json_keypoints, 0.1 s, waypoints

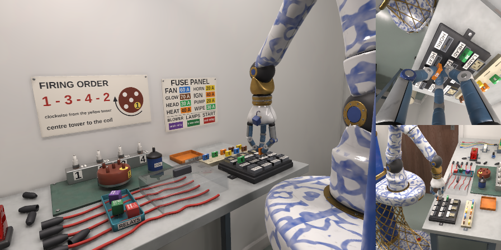R 392 21 90, 5 -2 -100, 95 30 4, 0, tips 0 -10 145, 4 5 144, -5 5 144. Base. Camera -212 417 304, 96 -24 -17, -25 -97 -6
{"arm": {"points": [386.1, 23.4, 210.0, 382.1, 18.3, 89.8, 401.2, 24.3, 90.5], "thumb": [0.0, -10.1, 144.9], "index": [4.3, 5.1, 144.0], "middle": [-5.2, 5.2, 143.8]}, "base": [0.0, 0.0, 0.000]}

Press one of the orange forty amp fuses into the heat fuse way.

{"arm": {"points": [387.1, 23.7, 201.6, 358.3, 10.6, 80.5, 425.7, 32.1, 82.9], "thumb": [0.0, 25.4, 115.6], "index": [-32.7, -18.9, 98.4], "middle": [32.3, -18.7, 97.7]}, "base": [0.7, 0.4, 0.000]}
